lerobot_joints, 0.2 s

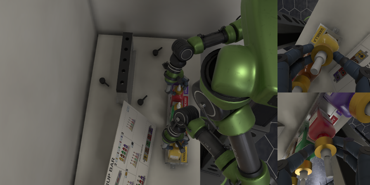R joints -38 -31 123 24 -63 165, 201 -34 194, -28 8 -96, -59 -80 10, 33, tips 0 -25 145, 12 25 146, -12 26 147. L joints -37 -49 131 -32 -84 -103, 146 224 192, -22 3 -98, 76 63 -15, 33, tips 0 25 145, 12 -26 147, -12 -25 147. Torso joints 837. Base. Camera 176 617 1548, 13 -39 -91, -96 -29 -1
{"right_j1.pos": -38.1, "right_j2.pos": -31.3, "right_j3.pos": 123.5, "right_j4.pos": 23.7, "right_j5.pos": -62.9, "right_j6.pos": 165.3, "right_grip.pos": 26, "right_thumb_x.pos": 0.0, "right_thumb_y.pos": -24.9, "right_thumb_z.pos": 144.8, "right_index_x.pos": 11.5, "right_index_y.pos": 24.9, "right_index_z.pos": 146.5, "right_middle_x.pos": -11.5, "right_middle_y.pos": 25.7, "right_middle_z.pos": 146.7, "left_j1.pos": -37.4, "left_j2.pos": -48.6, "left_j3.pos": 131.0, "left_j4.pos": -32.4, "left_j5.pos": -83.9, "left_j6.pos": -102.8, "left_grip.pos": 26, "left_thumb_x.pos": 0.0, "left_thumb_y.pos": 24.6, "left_thumb_z.pos": 144.7, "left_index_x.pos": 11.5, "left_index_y.pos": -26.5, "left_index_z.pos": 146.6, "left_middle_x.pos": -11.5, "left_middle_y.pos": -24.6, "left_middle_z.pos": 146.5, "t1.pos": 837.4, "forward.pos": 0.0, "left.pos": 0.0, "turn_left.pos": 0.0}

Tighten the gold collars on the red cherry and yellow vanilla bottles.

{"right_j1.pos": -36.7, "right_j2.pos": -27.0, "right_j3.pos": 121.0, "right_j4.pos": 32.1, "right_j5.pos": -74.9, "right_j6.pos": 145.6, "right_grip.pos": 30, "right_thumb_x.pos": 0.0, "right_thumb_y.pos": -27.9, "right_thumb_z.pos": 144.8, "right_index_x.pos": 11.5, "right_index_y.pos": 27.5, "right_index_z.pos": 146.2, "right_middle_x.pos": -11.5, "right_middle_y.pos": 28.7, "right_middle_z.pos": 146.6, "left_j1.pos": -28.6, "left_j2.pos": -46.2, "left_j3.pos": 130.4, "left_j4.pos": -31.0, "left_j5.pos": -92.8, "left_j6.pos": -91.9, "left_grip.pos": 30, "left_thumb_x.pos": 0.0, "left_thumb_y.pos": 26.9, "left_thumb_z.pos": 144.6, "left_index_x.pos": 11.5, "left_index_y.pos": -27.6, "left_index_z.pos": 146.5, "left_middle_x.pos": -11.5, "left_middle_y.pos": -26.3, "left_middle_z.pos": 146.1, "t1.pos": 837.3, "forward.pos": 0.2, "left.pos": -0.1, "turn_left.pos": 0.0}
